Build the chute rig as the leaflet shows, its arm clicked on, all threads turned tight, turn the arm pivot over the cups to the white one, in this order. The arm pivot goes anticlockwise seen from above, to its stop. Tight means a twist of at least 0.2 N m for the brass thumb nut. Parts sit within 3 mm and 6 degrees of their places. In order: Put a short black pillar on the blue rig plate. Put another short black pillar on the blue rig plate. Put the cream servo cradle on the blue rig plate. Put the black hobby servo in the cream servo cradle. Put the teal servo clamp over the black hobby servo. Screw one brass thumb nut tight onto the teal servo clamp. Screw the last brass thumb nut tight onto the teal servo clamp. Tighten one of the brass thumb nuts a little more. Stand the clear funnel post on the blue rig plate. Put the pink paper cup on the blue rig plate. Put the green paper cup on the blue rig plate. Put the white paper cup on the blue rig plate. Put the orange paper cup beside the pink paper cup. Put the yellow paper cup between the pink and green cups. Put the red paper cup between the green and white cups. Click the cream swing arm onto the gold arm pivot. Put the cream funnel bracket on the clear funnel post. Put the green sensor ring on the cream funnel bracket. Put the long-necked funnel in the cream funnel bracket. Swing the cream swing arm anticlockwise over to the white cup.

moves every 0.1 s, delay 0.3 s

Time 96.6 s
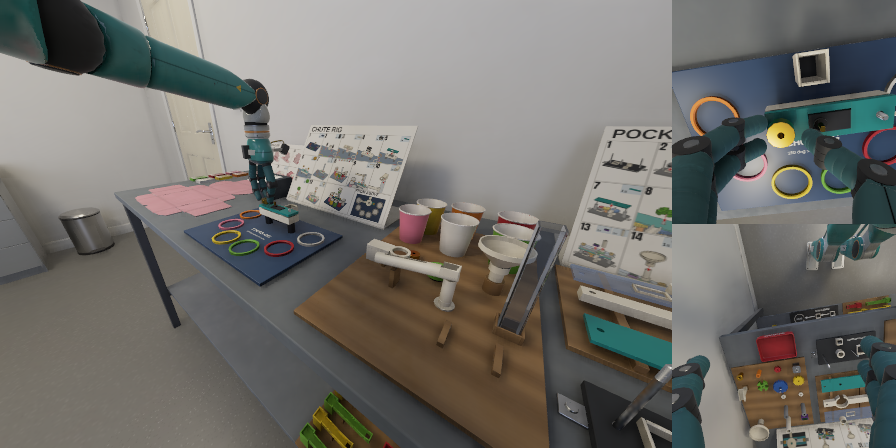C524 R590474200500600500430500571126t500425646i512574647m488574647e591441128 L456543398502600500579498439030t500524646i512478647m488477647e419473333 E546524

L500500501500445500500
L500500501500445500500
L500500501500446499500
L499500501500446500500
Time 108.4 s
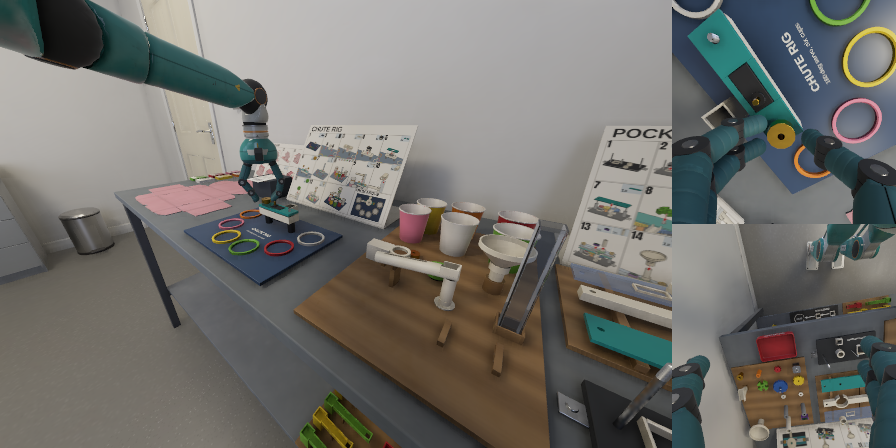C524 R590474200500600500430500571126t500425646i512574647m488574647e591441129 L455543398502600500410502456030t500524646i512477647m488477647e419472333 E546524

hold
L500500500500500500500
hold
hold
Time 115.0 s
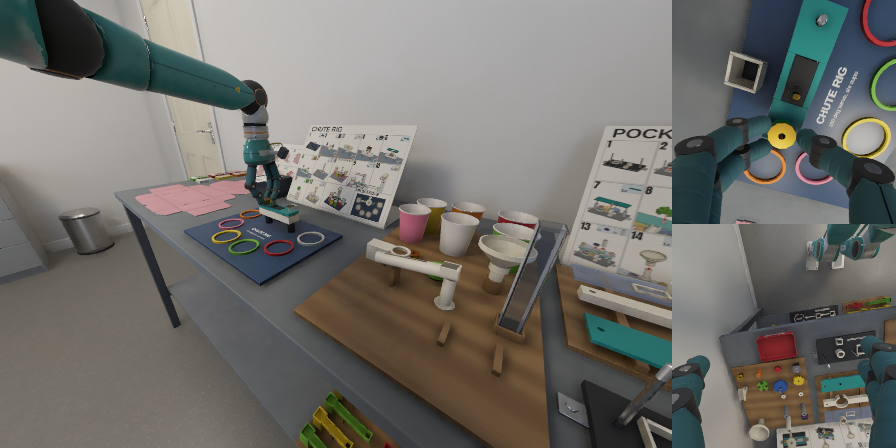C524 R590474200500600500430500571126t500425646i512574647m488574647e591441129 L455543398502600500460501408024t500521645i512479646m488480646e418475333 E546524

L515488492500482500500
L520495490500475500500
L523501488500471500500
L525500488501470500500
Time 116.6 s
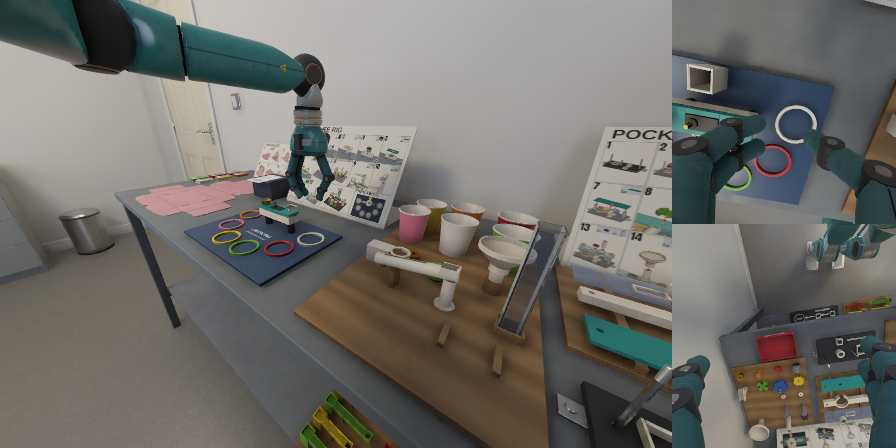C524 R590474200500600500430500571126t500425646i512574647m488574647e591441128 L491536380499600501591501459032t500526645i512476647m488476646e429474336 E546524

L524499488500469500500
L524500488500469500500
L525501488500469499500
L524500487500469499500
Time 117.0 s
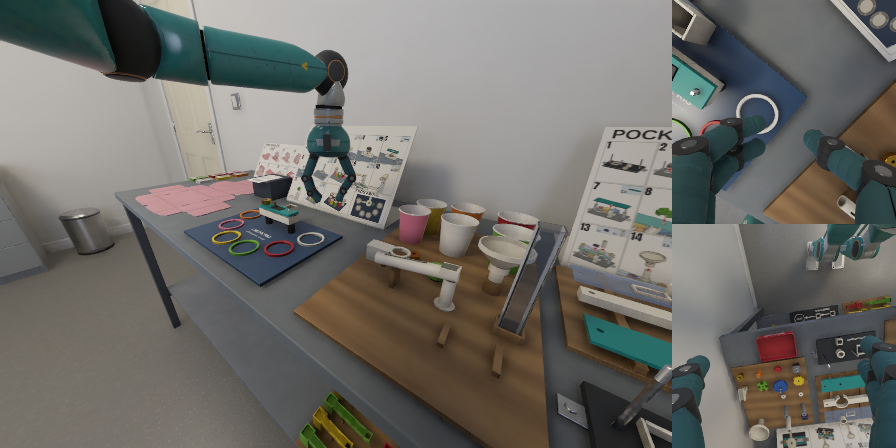C524 R590474200500600500430500571126t500425646i512574647m488574647e591441128 L501536374499600500600501506032t500526645i512476647m488476646e436475337 E546524

L524499487500469500500
L524500488500469500500
L525501488500469499500
L524500488501469499500
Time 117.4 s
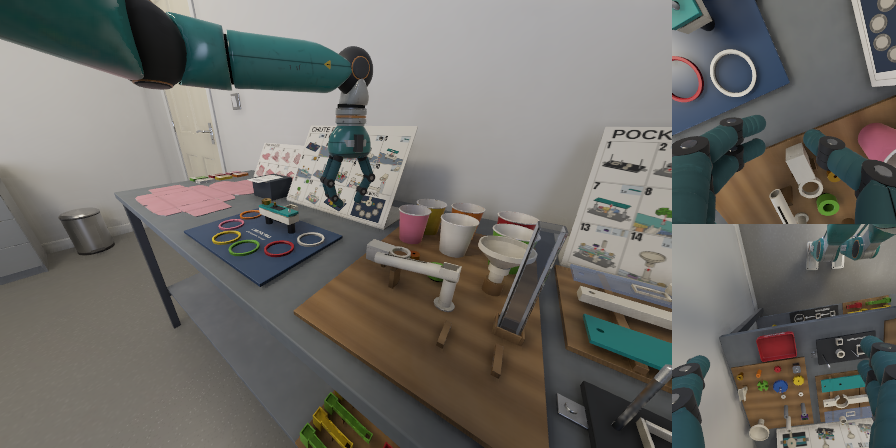C524 R590474200500600500430500571126t500425646i512574647m488574647e591441128 L512535368499600500586501551032t500526645i512476647m488476646e444477338 E546524

L524500488500469500500
L524500487500469500500
L524500487500469499500
L524500488500469499500
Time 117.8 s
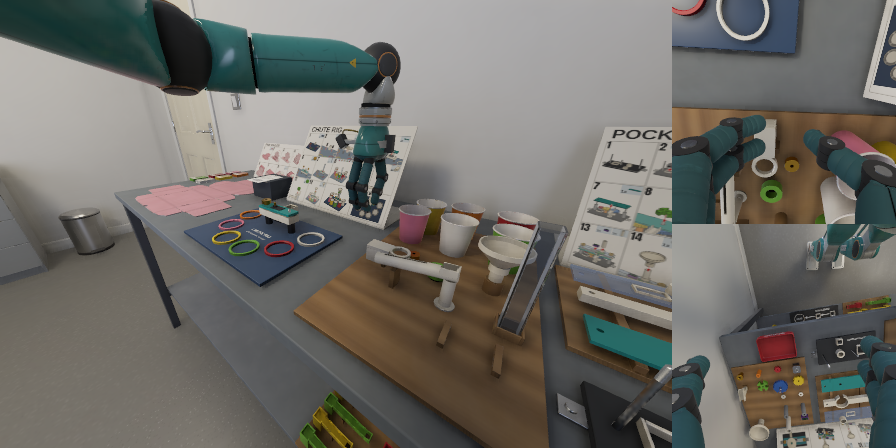C524 R590474200500600500430500571126t500425646i512574647m488574647e591441128 L523536363500600499553501585032t500526645i512476647m488476646e453479337 E546524

L525500488500469499500
L524501487501469500500
L523504488501470500500
L521519489500473499500
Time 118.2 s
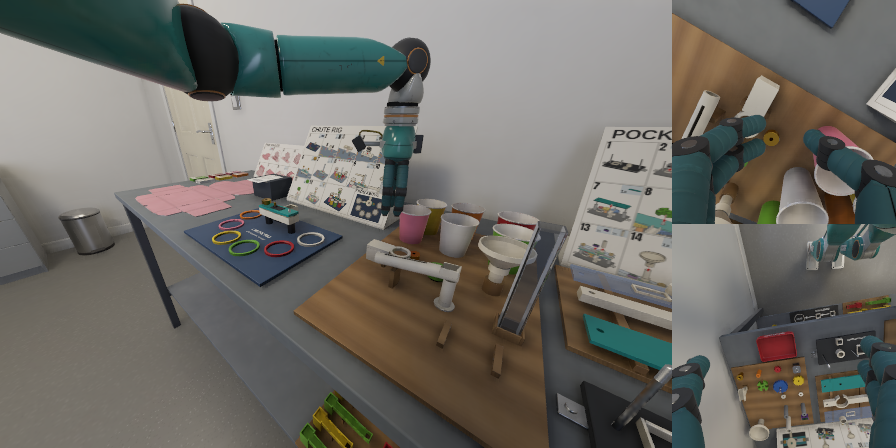C524 R590474200500600500430500571126t500425646i512574647m488574647e591441128 L534536357501600499508501600032t500526645i512476647m488476646e462481336 E546524

L516534491500478499500
L509535495500488500500
L503526499500496499500
L500514500
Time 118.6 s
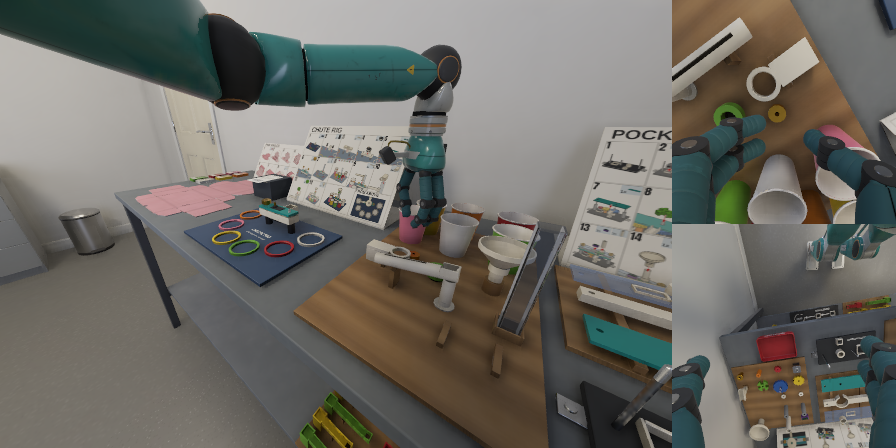C524 R590474200500600500430500571126t500425646i512574647m488574647e591441129 L543544352501600499468501595032t500526645i512476647m488476646e470486333 E546524

hold
hold
L500501500
L500502500
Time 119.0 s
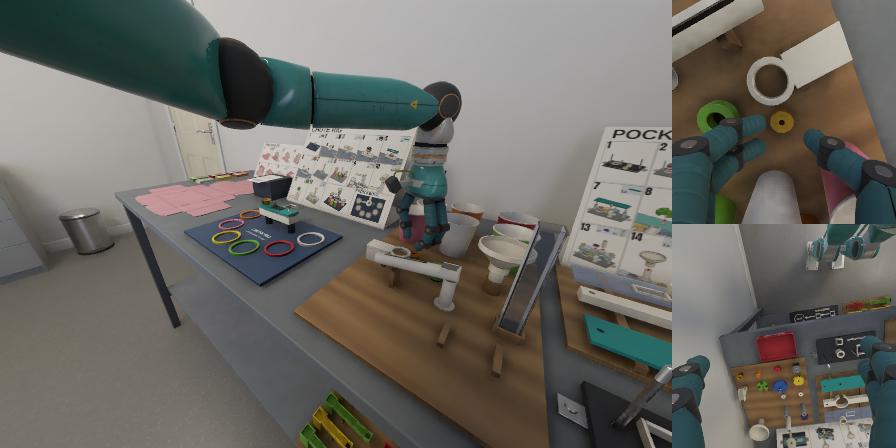C524 R590474199500600500430500571126t500425646i512574647m488574647e591441128 L544551352501600499464501593032t500526645i512476647m488476646e470489332 E546524

L500509500
L500517501
L500520501
L500516500
L500509500
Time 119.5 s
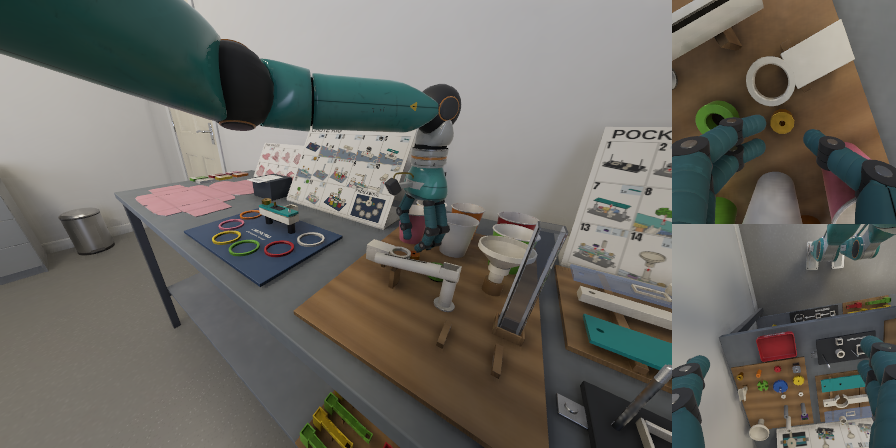C524 R590474199500600500430500571126t500425646i512574647m488574647e591441128 L544554352501600499464501593032t500526645i512476647m488476646e471491331 E546524

L499503500
hold
L500500500
Lt500497500i500505499m500504500
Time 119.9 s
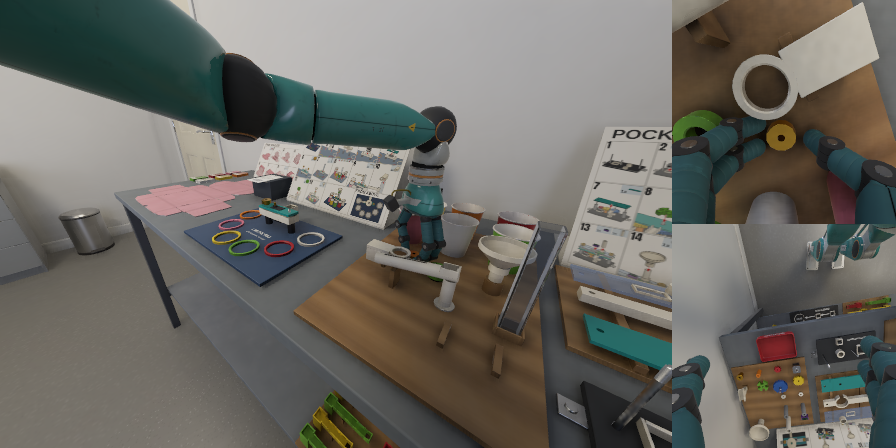C524 R590474200500600500430500571126t500425646i512574647m488574647e591441128 L544560352501600499464501593032t500526645i512476647m488476646e471493330 E546524

Lt500496500
Lt500496500i500506500m500504500
Lt500496500i500504500m500505500
Lt500496500i500504500
Lt500496500i500505500m500504500
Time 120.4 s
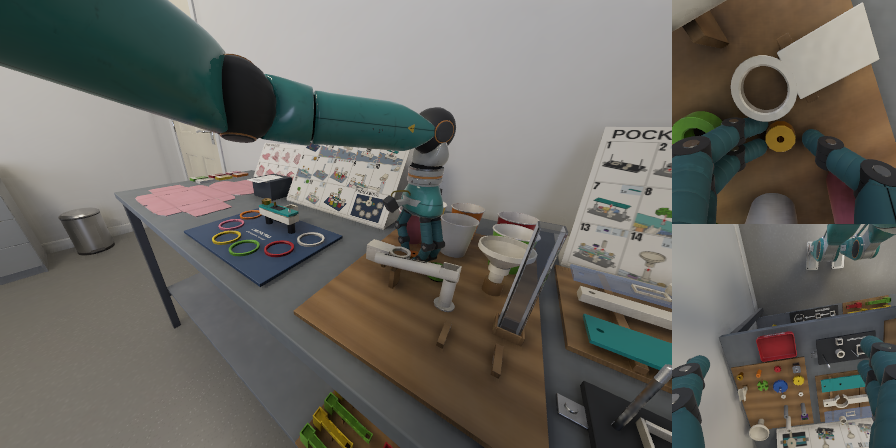C524 R590474200500600500430500571126t500425646i512574647m488574647e591441128 L543560352501600499464501593026t500523645i512480646m488479646e471493330 E546524

Lt500496500i500505500m500505500
Lt500501500i500499500
Lt500498499i500502499m500501499
Lt500494498i500505498m500503498
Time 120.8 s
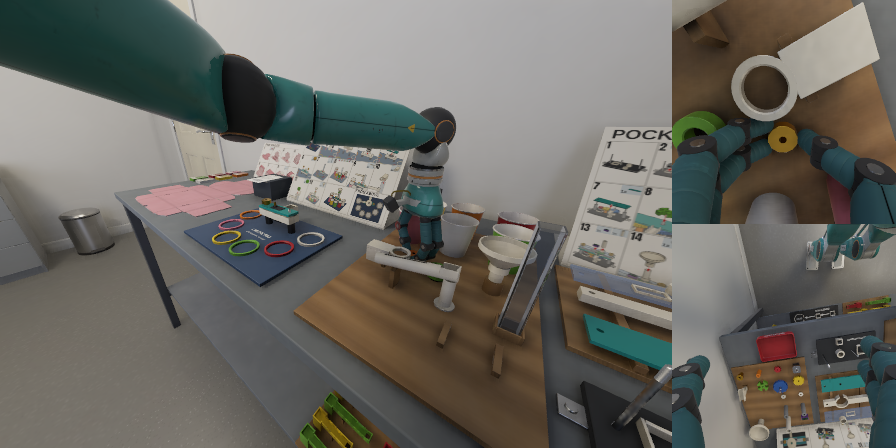C524 R590474200500600500430500571126t500425646i512574647m488574647e591441128 L544560352501600499464501593019t500519645i512484647m488483646e471493330 E546524

Lt500491497i500506498m500504498
Lt500493498i500505499m500504499
Lt500493498m500505499
Lt500494498i500505498
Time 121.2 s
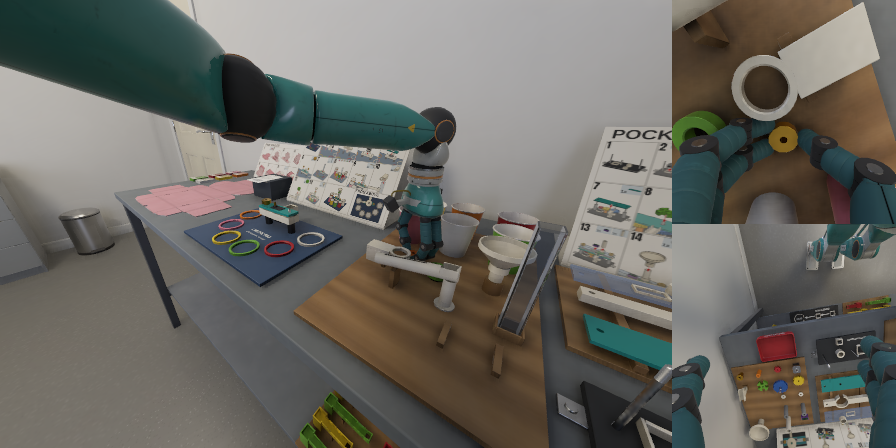C524 R590474200500600500430500571126t500425646i512574647m488574647e591441128 L544560352501600499464501593017t500519645i512485646m488484646e471493330 E546524

Li500506498m500506498
hold
hold
hold
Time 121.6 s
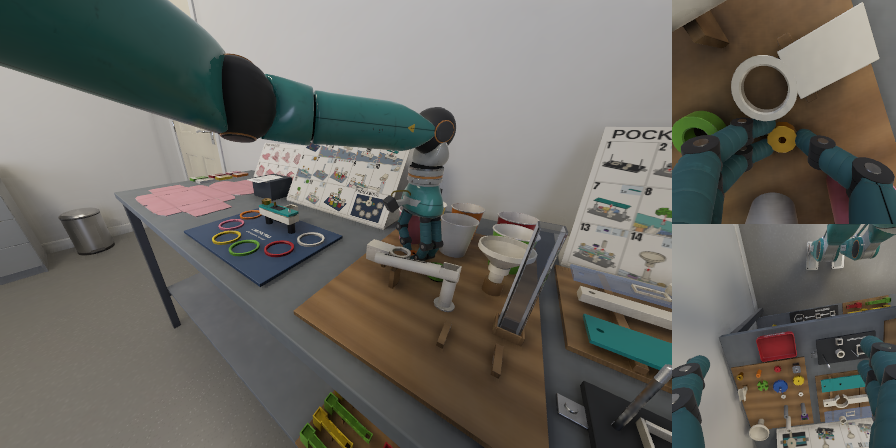C524 R590474200500600500430500571126t500425646i512574647m488574647e591441128 L544560352501600499464501593016t500518645i512485647m488484647e471493330 E546524

hold
L500501500
hold
hold
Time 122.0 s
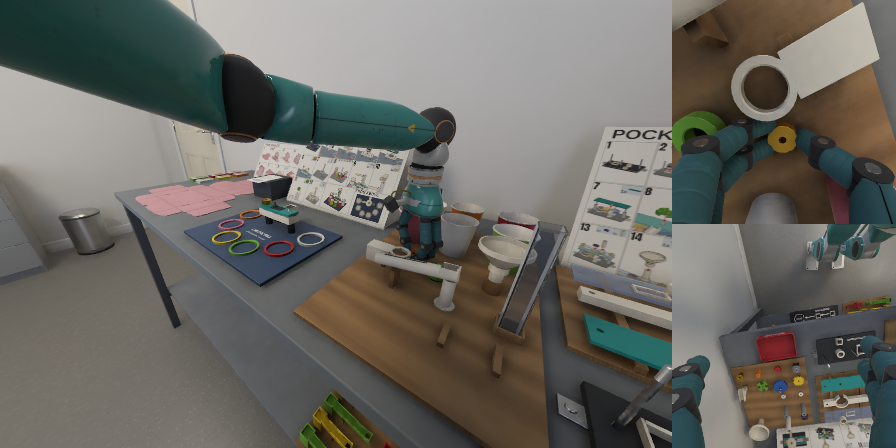C524 R590474200500600500430500571126t500425646i512574647m488574647e591441128 L544560352501600499464501593016t500518645i512485646m488484646e471493330 E546524

L500490500
L500478500
L497466502500498500500
L491459504500495501500
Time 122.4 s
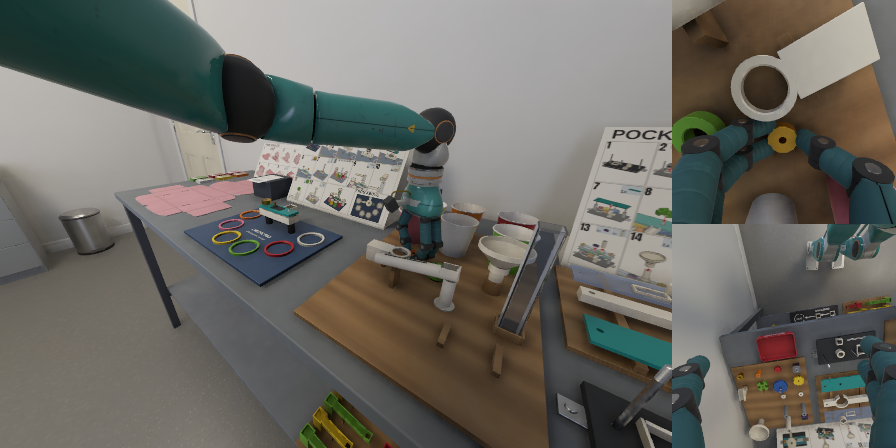C524 R590474200500600500430500571126t500425646i512574647m488574647e591441129 L543558352501600499464501593016t500518645i512485646m488484646e471493331 E546524

L478460510500487500500
L465468516500479500500
L455481520499475500500
L451493522499473500500t500493498
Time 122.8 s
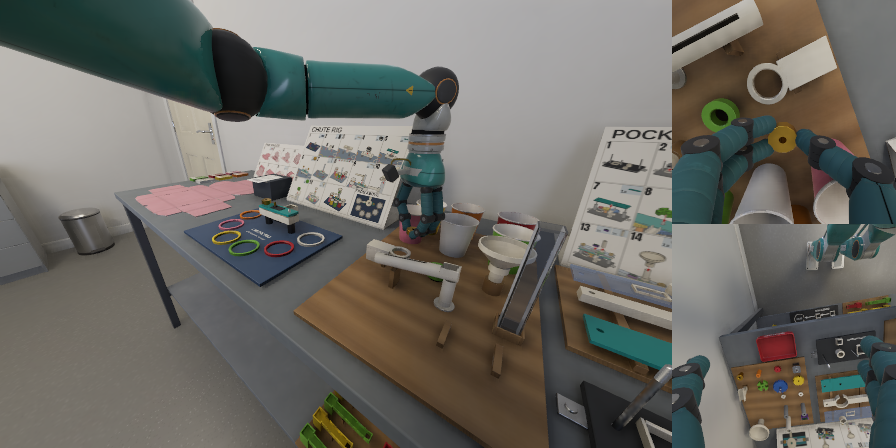C524 R590474199500600500430500571126t500425646i512574647m488574647e591441128 L539542354501600500455501589016t500518645i512485646m488484646e465485334 E546524

L450499522499471500500
L450499522499471500500
L450499522499472500500e459490499
L450500522499472500500
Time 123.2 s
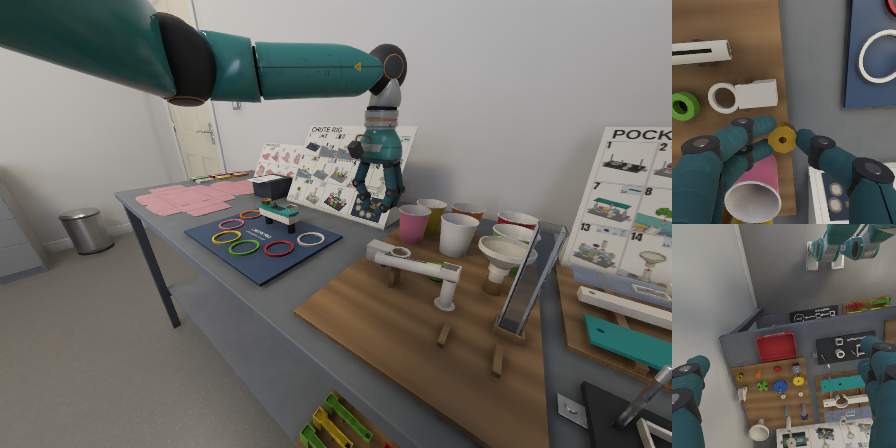C524 R590474200500600500430500571126t500425646i512574647m488574647e591441128 L518537364502600499423502564016t500518645i512485646m488484646e447482337 E546524

L450500522500471499500
L450500522500472499500
L453500520500474500500
L459500518500476500500
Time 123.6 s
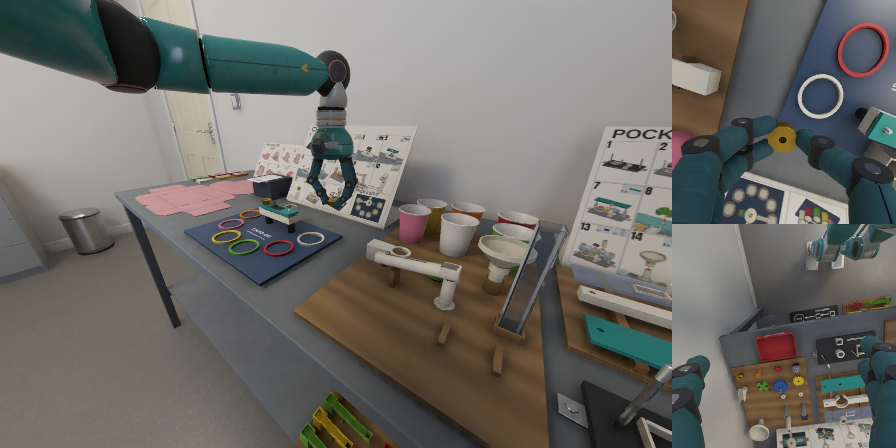C524 R590474200500600500430500571126t500425646i512574647m488574647e591441128 L496537374503600499403503524016t500518645i512485646m488484646e429477336 E546524

L467501514500481500500
L475504511500486500500
L486510506500492500500
L495514503
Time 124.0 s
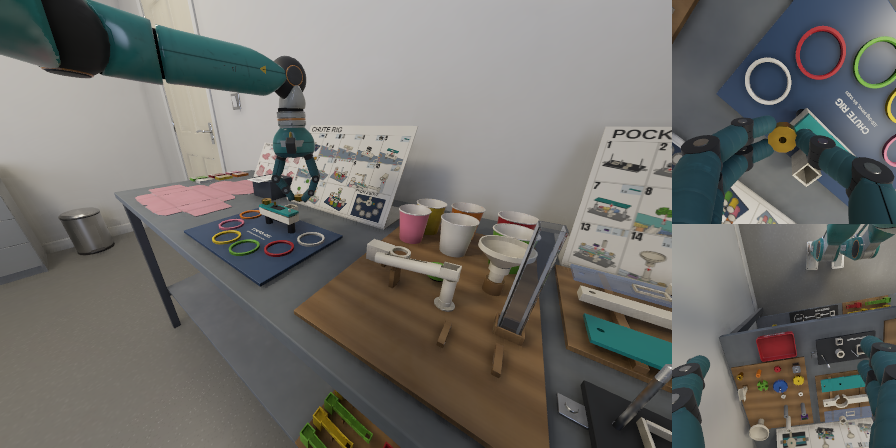C524 R590474200500600500430500571126t500425646i512574647m488574647e591441128 L478537382504600500401504489016t500518645i512485646m488484646e418474333 E546524

L499510501
hold
hold
hold
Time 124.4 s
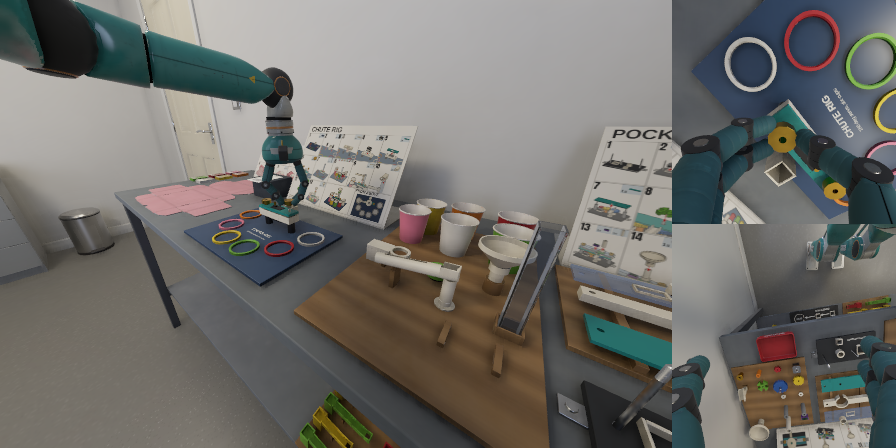C524 R590474200500600500430500571126t500425646i512574647m488574647e591441128 L474541384504600500402504481016t500518645i512485646m488484646e417475333 E546524

L500501499
L500502499499500500500
L500503499
L500505500
L500506500
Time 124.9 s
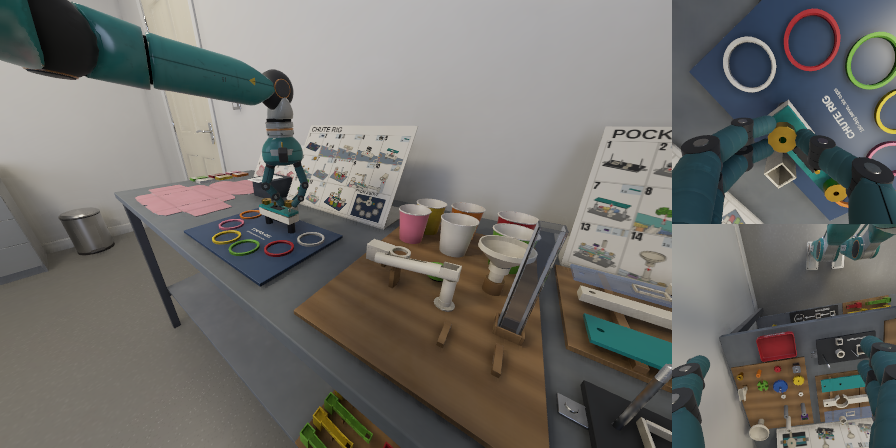C524 R590474200500600500430500571126t500425646i512574647m488574647e591441129 L474542383504600500402504482016t500518645i512485646m488484646e417475333 E546524

L500506500
L500505500
L500505500
L500500500t500491497i500506498m500506498
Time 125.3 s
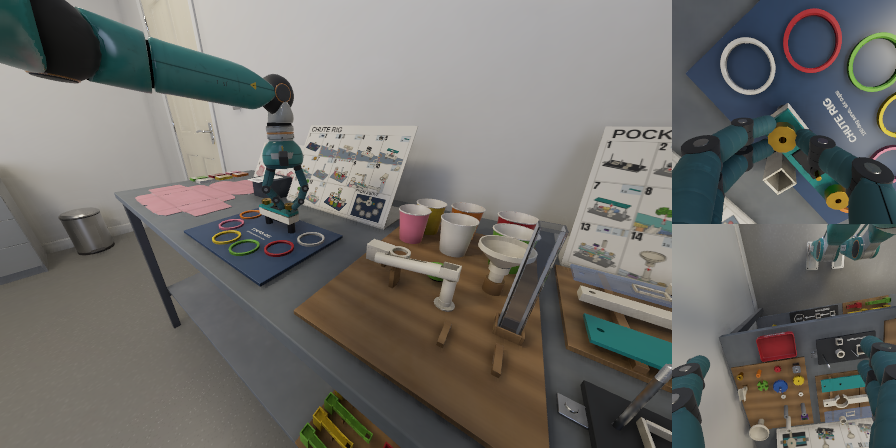C524 R590474200500600500430500571126t500425646i512574647m488574647e591441129 L474544383504600499402503482016t500518645i512485646m488484646e417476333 E546524

hold
L500500500
hold
hold
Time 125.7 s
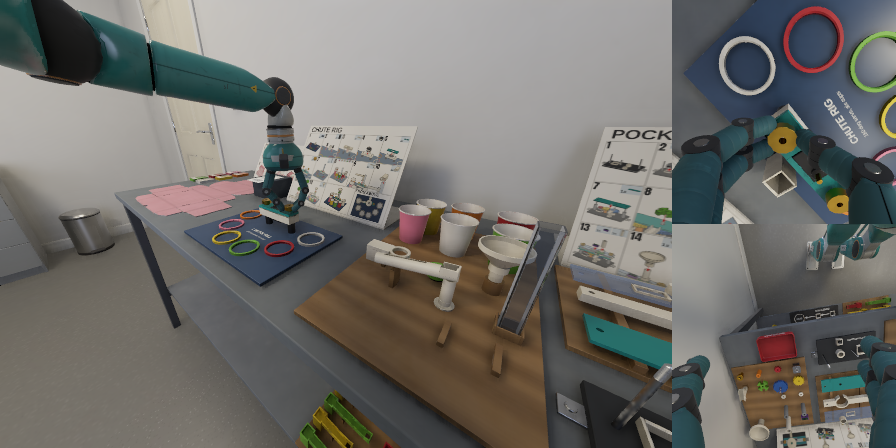C524 R590474200500600500430500571126t500425646i512574647m488574647e591441129 L474544383504600499402503482016t500518645i512485646m488485646e417476333 E546524

hold
L500500500500513501500t500493498i500505499m500505499
L499500501500527502500
L499500501501539502500m500505498
L500500501501548501500i500506498m500506498
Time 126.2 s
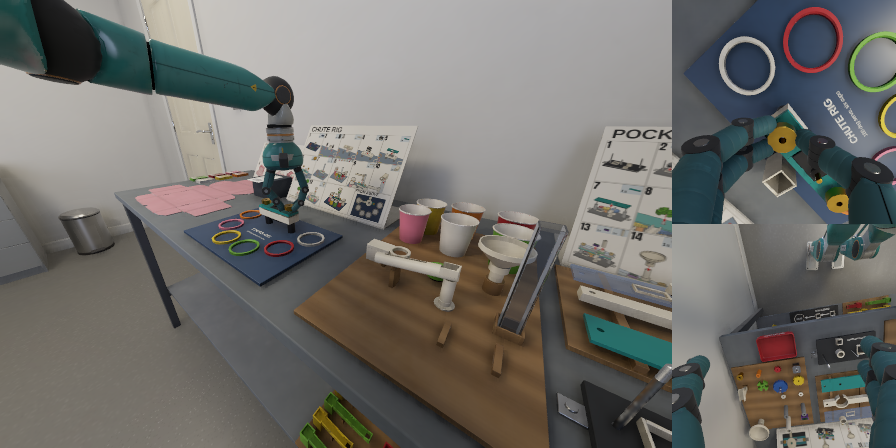C524 R590474200500600500430500571126t500425646i512574647m488574647e591441129 L474544383504600499401503484016t500518645i512485646m488485646e418476333 E546524

L500500501500551501500
L500500501500552501500
L500500501501552500500t500492497i500507498m500507498
L500500501500552500500t500491496i500508497m500508497
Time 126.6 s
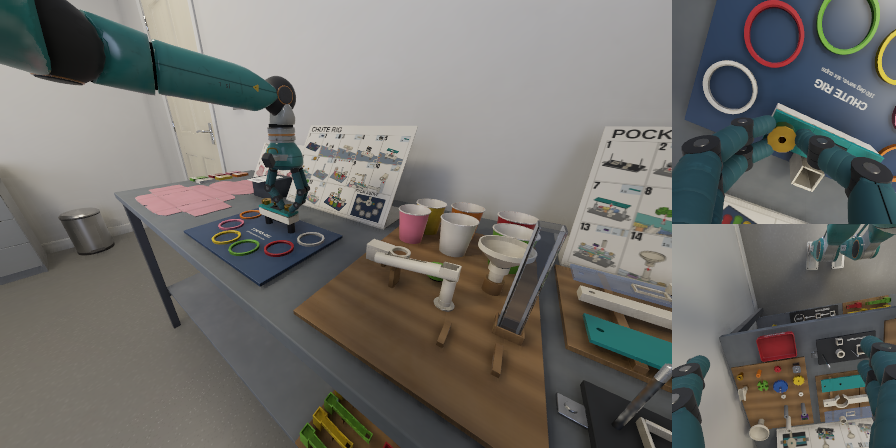C524 R590474200500600500430500571126t500425646i512574647m488574647e591441129 L474544383501600499411501546016t500517645i512485647m488484646e418476333 E546524

L501500501500552500500t500492497i500507498m500507498
L501500501500552500500t500493497i500506498m500506498
L501500500501552500500t500492497i500507498m500507498
L501500500501552500500t500494498i500506498m500506498
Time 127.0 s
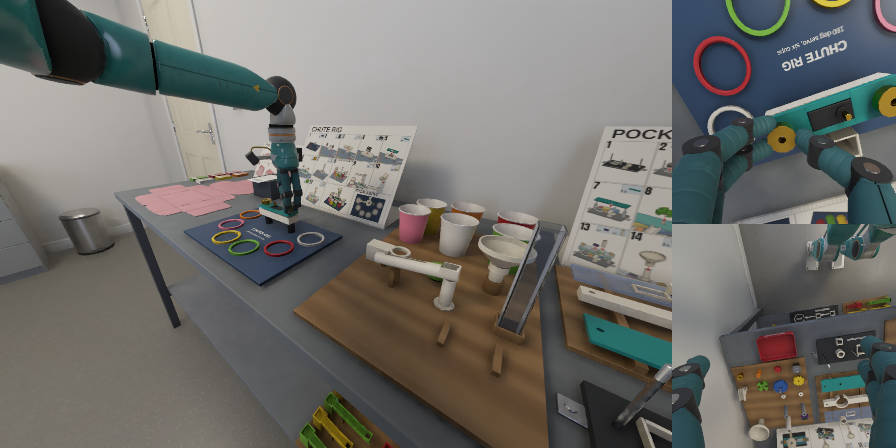C524 R590474199500600500430500571126t500425646i512574647m488574647e591441129 L474544384501600500470501595015t500517645i512485647m488484646e419477333 E546524

L501500500500552500500
L501500500500551500500t500493497
L501500499500551500500t500492497i500507498m500507498
L500500499500552500500t500494497i500505498m500506498
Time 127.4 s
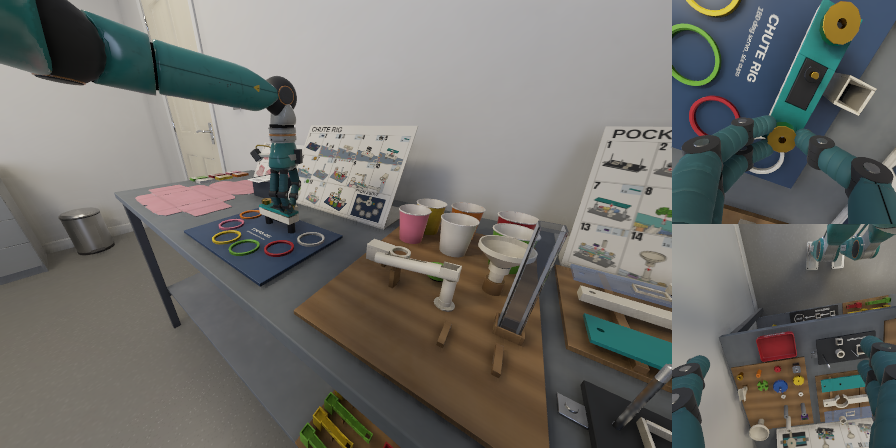C524 R590474200500600500430500571126t500425646i512574647m488574647e591441128 L474544384502600500547499588016t500517645i512485647m488484646e418476333 E546524

L500500499500552500500m500505498
L500500499501552500500t500492497i500506498m500506498
L500500499501552500500t500491497
L500500499500552500500t500492497
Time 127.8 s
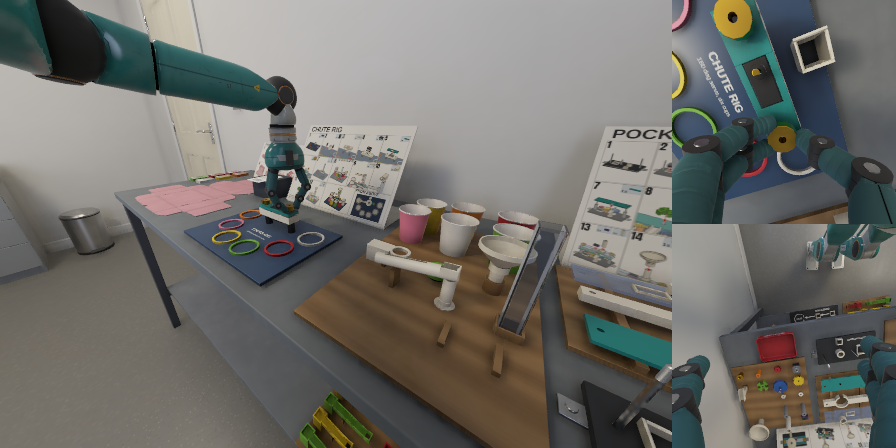C524 R590474200500600500430500571126t500425646i512574647m488574647e591441128 L474544384502600500596498529016t500518645i512485647m488485646e418476333 E546524

L500500499500552500500t500491497
L500500499500552500500t500490496i500507497m500507497
L499500499500552500500
L499500499500552501500
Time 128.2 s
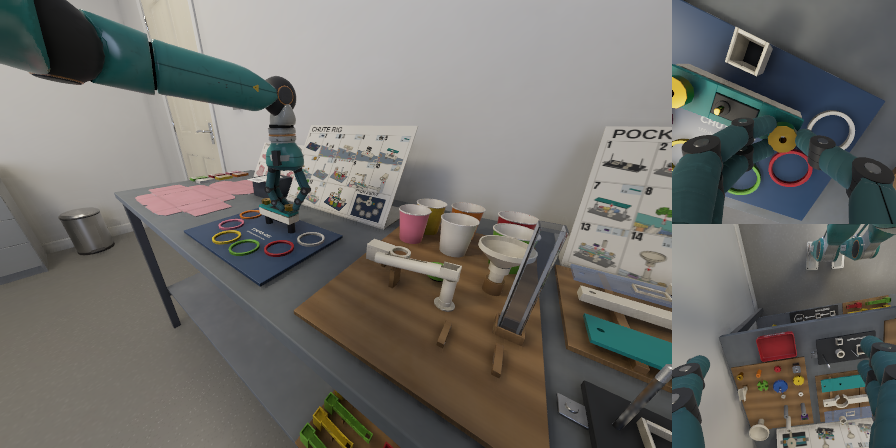C524 R590474200500600500430500571126t500425646i512574647m488574647e591441128 L474544383502600500588498452016t500518645i512485647m488485646e418476333 E546524

L499500499500552501500m500507498
L498500499500552500500
L498500499500552500500
L498500500500550500500
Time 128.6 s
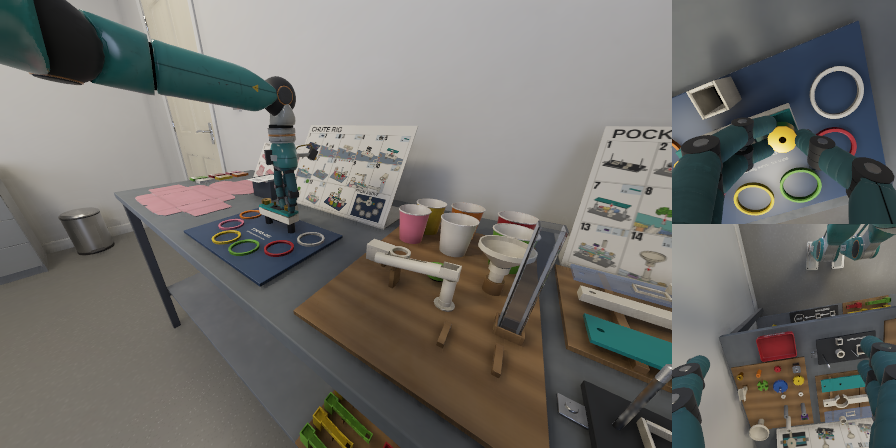C524 R590474200500600500430500571126t500425646i512574647m488574647e591441128 L474544383502600499527499404015t500517645i512485646m488485646e418476333 E546524

L498500500500543500500
L499500500500533501500
L499500500500519501500
hold
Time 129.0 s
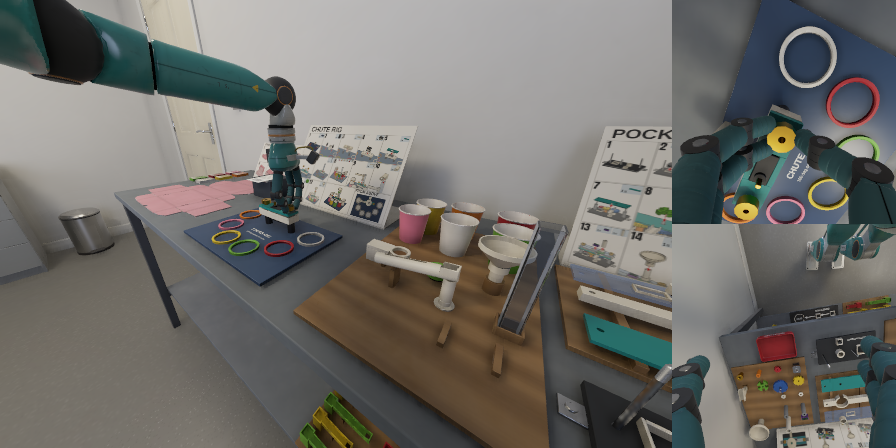C524 R590474200500600500430500571126t500425646i512574647m488574647e591441128 L474545383502600499453500412015t500517645i512485646m488484646e418476333 E546524

Lt500492498
Lt500491497i500508497m500508497
Lt500493498i500506498m500506498
Lt500498499i500502499m500502499
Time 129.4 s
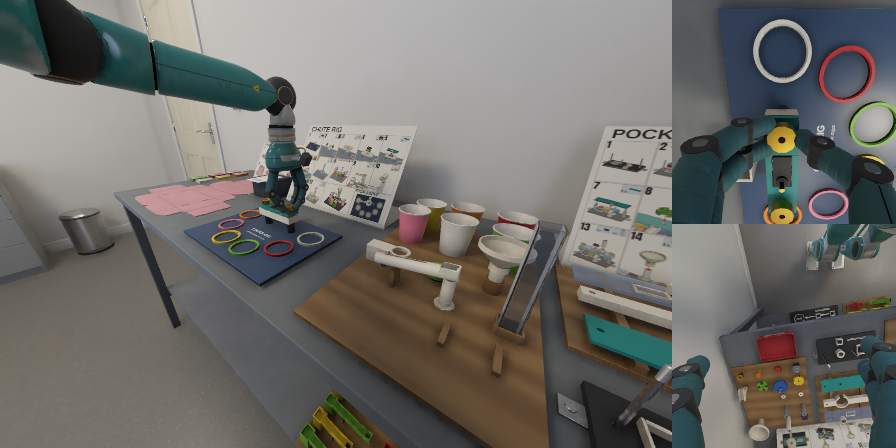C524 R590474199500600500430500571126t500425646i512574647m488574647e591441128 L474544383501600499434500425016t500517645i512484646m488484646e418476333 E546524

Lt500501500i500499500m500499500
Lt500502500i500498500m500498500
Lt500503500i500497500m500497500
Lt500504500i500496500m500496500
Lt500503500
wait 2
Li500498500m500499500
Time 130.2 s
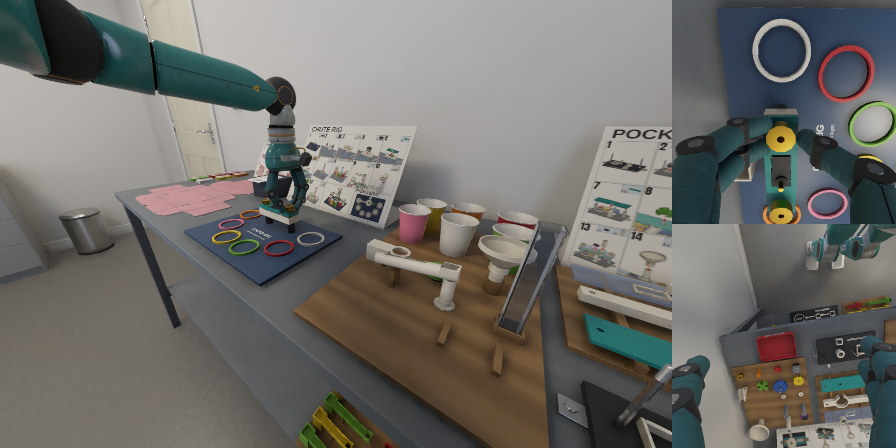C524 R590474200500600500430500571126t500425646i512574647m488574647e591441129 L473545383501600499434500425024t500521645i512480647m488480646e418476333 E546524

L500499500500498500500t500501500m500499500
L500498500500486500500
L501496500500472499500t500502500m500499500
L501496500500459499500
L501497500500450500500
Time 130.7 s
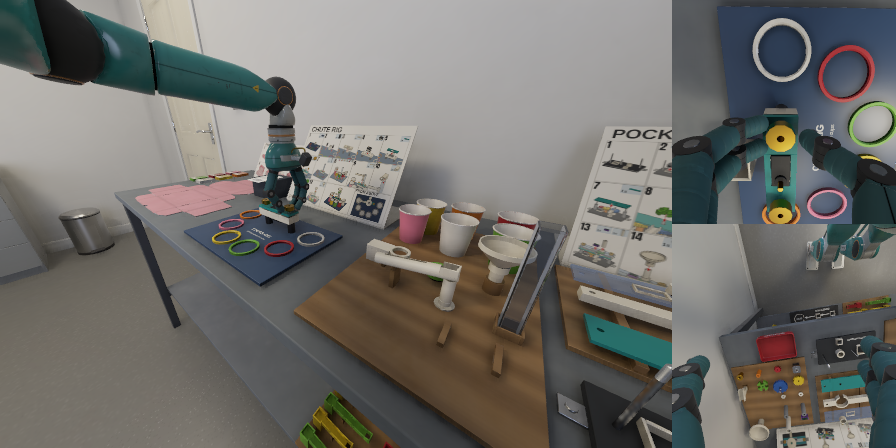C524 R590474200500600500430500571126t500425646i512574647m488574647e591441128 L473544383501600499437500422027t500522645i512478647m488478647e418476333 E546524

L501499500499447500500
L501500500499446500500
L500500500500446500500
L501500500500446500500
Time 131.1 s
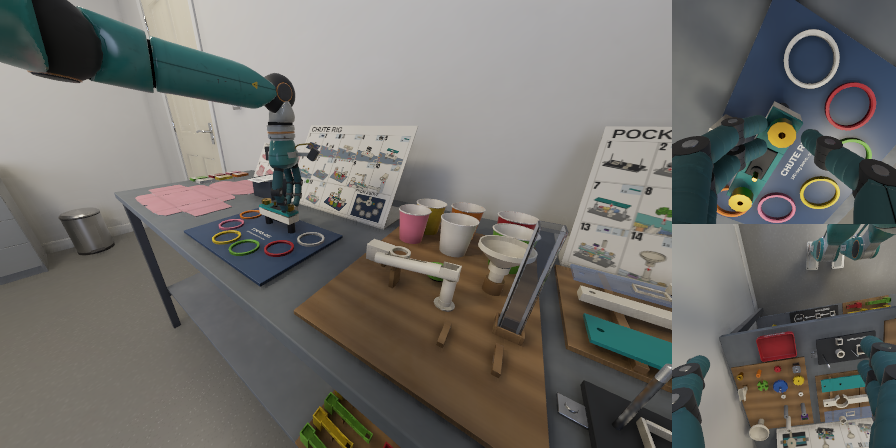C524 R590474200500600500430500571126t500425646i512574647m488574647e591441128 L474543383502600499498499400029t500524645i512478647m488477647e418476333 E546524

L501500500500445500500
L500500501500445500500
L500500501500446500500
L500500501500446500500
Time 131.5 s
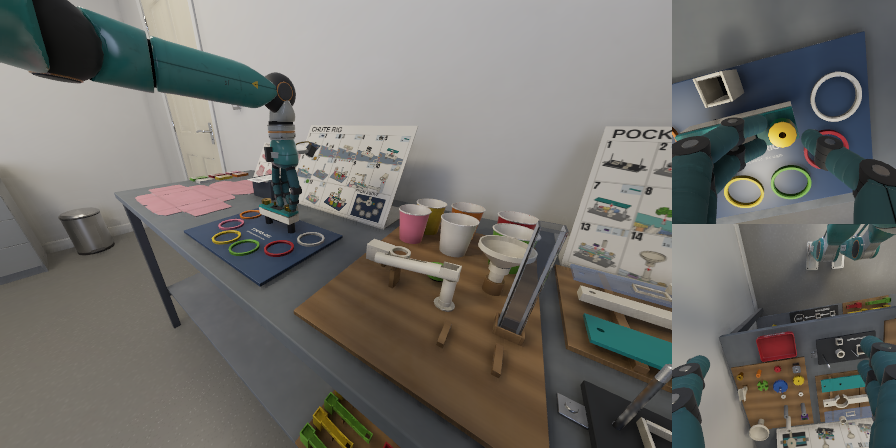C524 R590474199500600500430500571126t500425646i512574647m488574647e591441128 L474543383502600499572498431029t500524645i512478647m488477647e418476333 E546524

L500500501500445500500
L500500501500445500500
L500500500500446500500
L500500500500446500500
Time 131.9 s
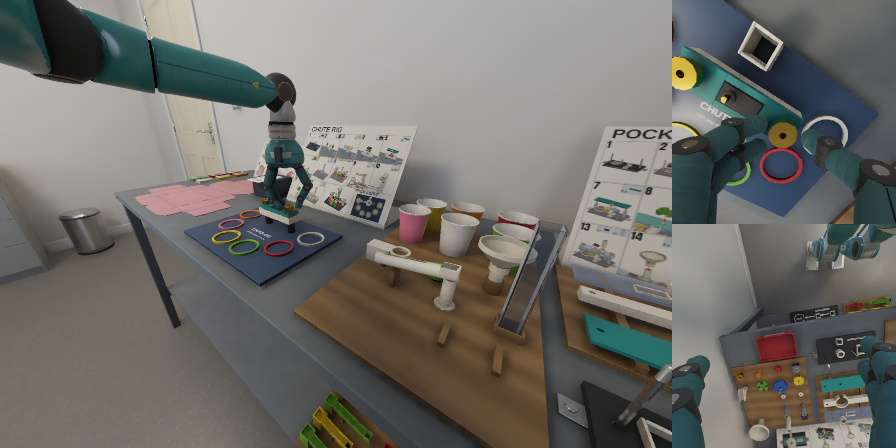C524 R590474200500600500430500571126t500425646i512574647m488574647e591441128 L474543383502600500600498507029t500524645i512478647m488477647e418476333 E546524

L499500501500446500500
L499500501500445499500
L500500500500445499500
L499500500500446500500e500497500
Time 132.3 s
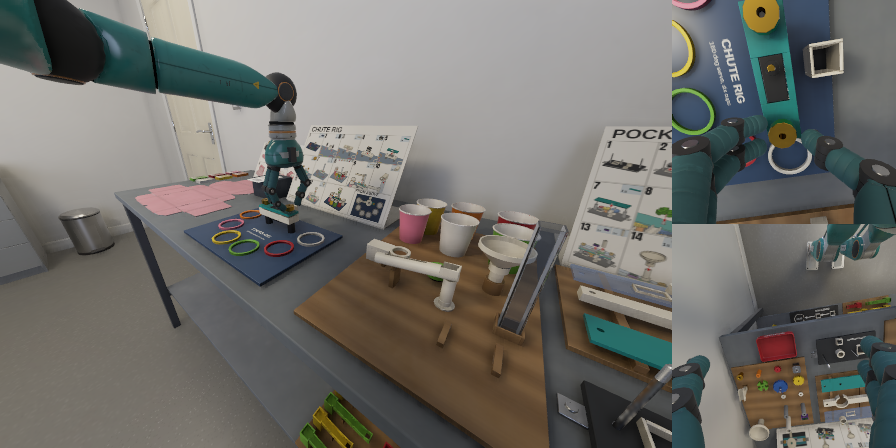C524 R590474200500600500430500571126t500425646i512574647m488574647e591441128 L474543384501600500562499578029t500524645i512478647m488477647e418476333 E546524

L499500500499446500500
L499500500499445500500
L499500499500445500500
L500500499500446500500
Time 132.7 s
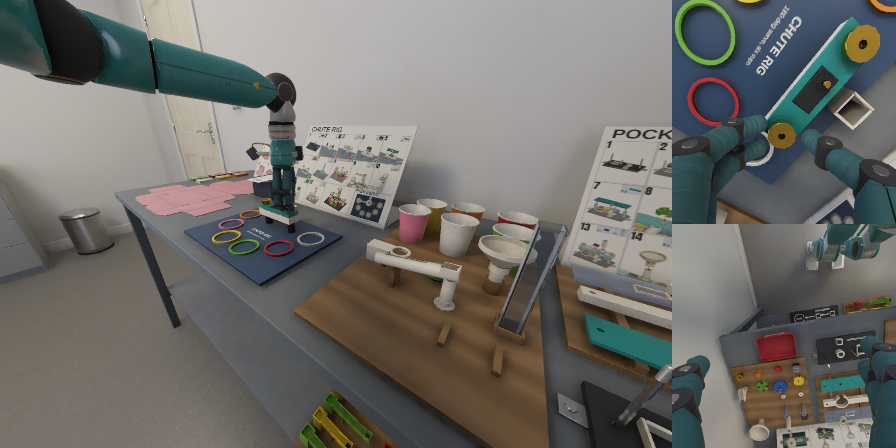C524 R590474200500600500430500571126t500425646i512574647m488574647e591441128 L474543384501600500484500599029t500524645i512478647m488477647e418476333 E546524

L500500500500446500500
L500500500500446500500
L500501499500446500500
L499502499500447500500
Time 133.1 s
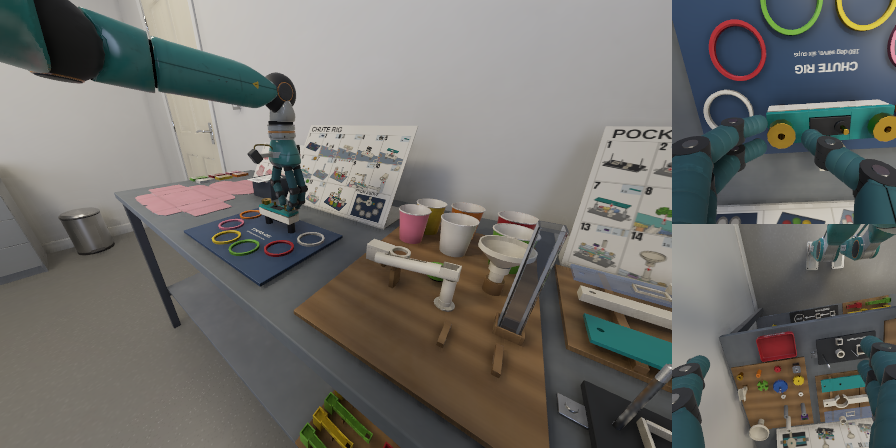C524 R590474199500600500430500571126t500425646i512574647m488574647e591441128 L473543384501600499416501555029t500524645i512478647m488477647e418476333 E546524

L500502499500454499500
L500503499500465499500
L500502500500481500500
L500501500500494500500
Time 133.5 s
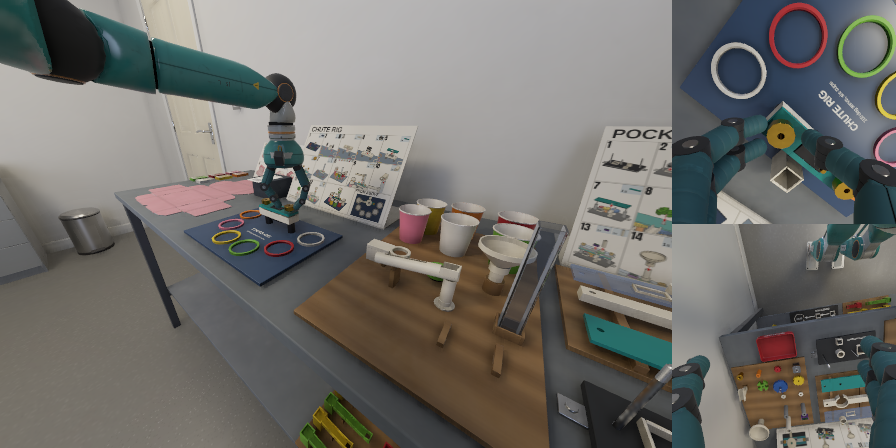C524 R590474200500600500430500571126t500425646i512574647m488574647e591441128 L473543383501600499403501478029t500524645i512478647m488477647e418476333 E546524

L500500500500499500500
hold
Lt500497500i500504500m500504500
Lt500496500i500505500m500505500
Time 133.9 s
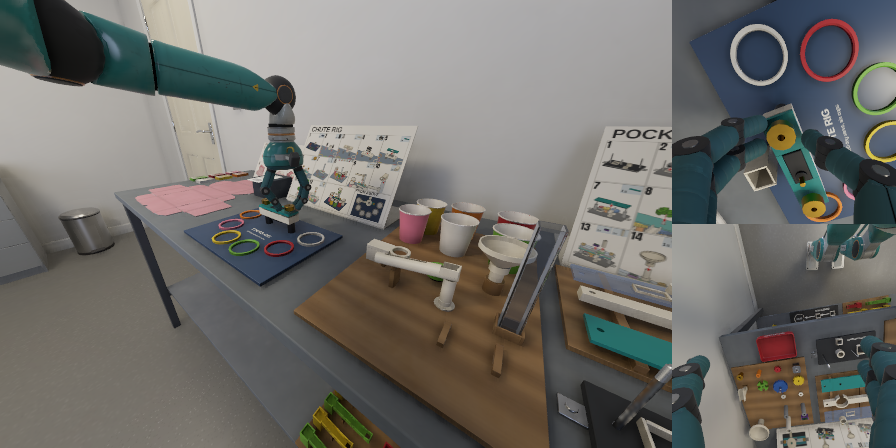C524 R590474200500600500430500571126t500425646i512574647m488574647e591441129 L473544383501600499411501454029t500524645i512478647m488477647e418477333 E546524

Li500505500
Lt500496500i500505500m500505500
Lt500496500i500505500m500505500
Lt500496501i500501500m500501500
Lt500499500i500502499m500502499
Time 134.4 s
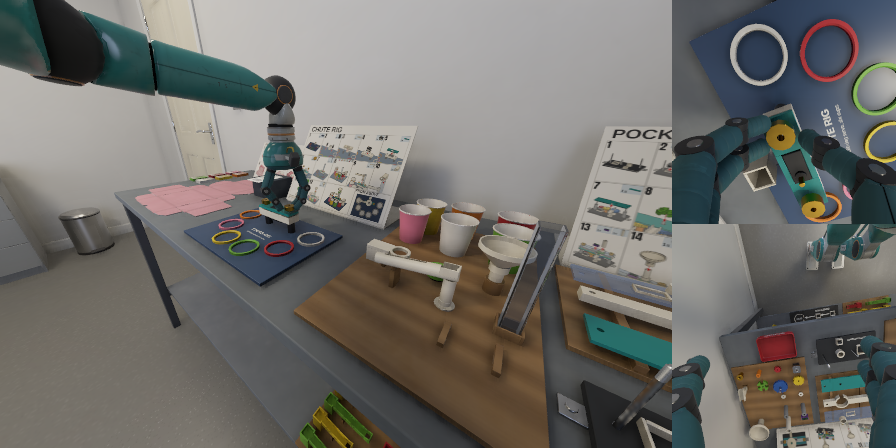C524 R590474200500600500430500571126t500425646i512574647m488574647e591441128 L473544383501600499411501455022t500520645i512481647m488481647e418477333 E546524

Lt500495498i500505498m500505498
Lt500492496i500509497m500509497
Lt500490496i500510497m500509497
L500500500500502500500i500510497m500510497
L500500500500514500500
L500500500500528500500
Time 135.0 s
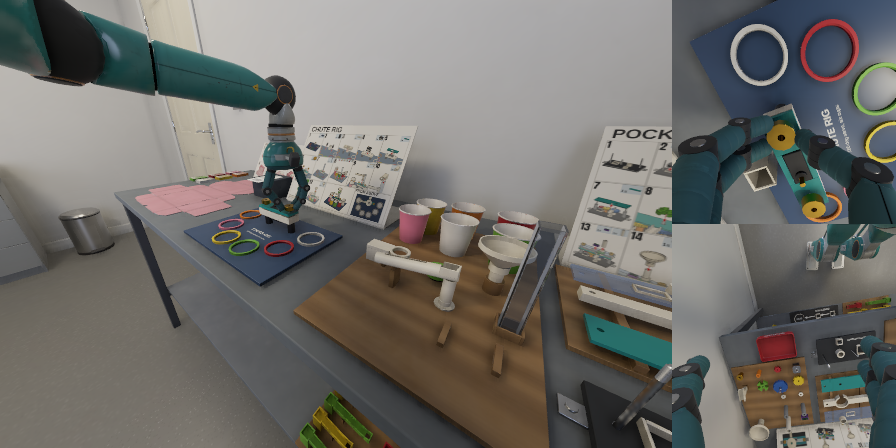C524 R590474200500600500430500571126t500425646i512574647m488574647e591441128 L473544383501600499411501455017t500517645i512483647m488483647e418477333 E546524

L500500500500541500500
L500500500500550500500
L500500500500554500500
L500499500500555500500
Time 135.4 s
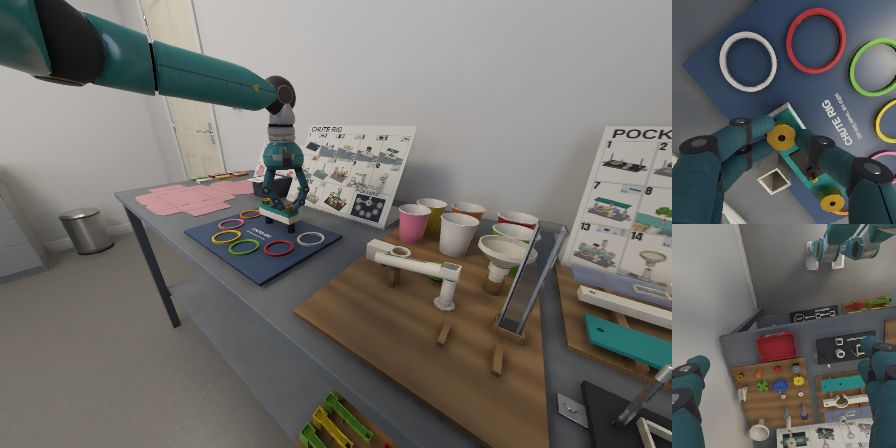C524 R590474200500600500430500571126t500425646i512574647m488574647e591441128 L473544383502600499400502492017t500518645i512484647m488484647e418477333 E546524

L500499500501554501500
L500500500501554501500
L500500500500555500500
L500500500500555500500
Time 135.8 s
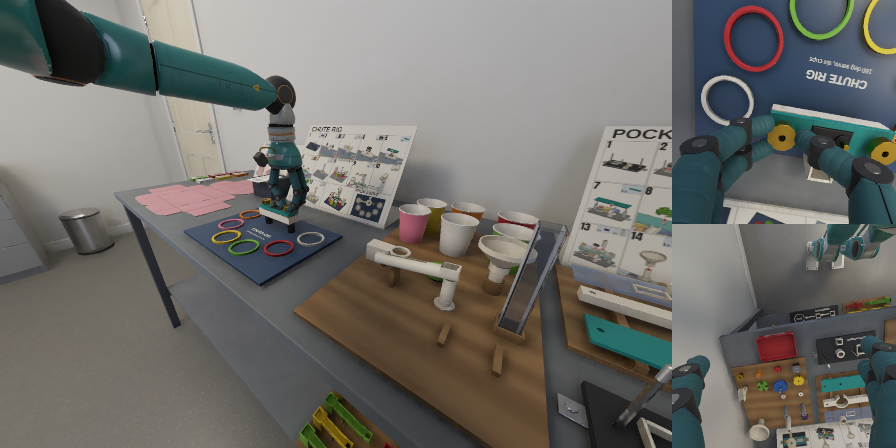C524 R590474200500600500430500571126t500425646i512574647m488574647e591441128 L474544384501600500426501568017t500518645i512484647m488484647e418477333 E546524

L500499500500555500500
L500499500500555500500
L500500500501554500500
L500500500501554500500
